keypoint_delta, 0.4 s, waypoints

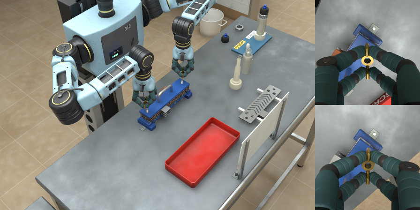R -94 1025 1017, 0 100 0, -100 0 6, 0, tips 18 -7 130, 19 10 131, -19 8 130, -19 -8 130. L 61 1024 1189, 0 100 0, 99 0 -11, 0, tips 18 7 130, 19 -9 131, -19 -8 130, -19 9 130. Base. Camera 1162, -3 72 70, 100 5 0

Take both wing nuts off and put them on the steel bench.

R451499447493500492507500506t500514493i500478488m500480489r500519490 L550500555493500494507500507t500486494i500523487m500521488r500480489
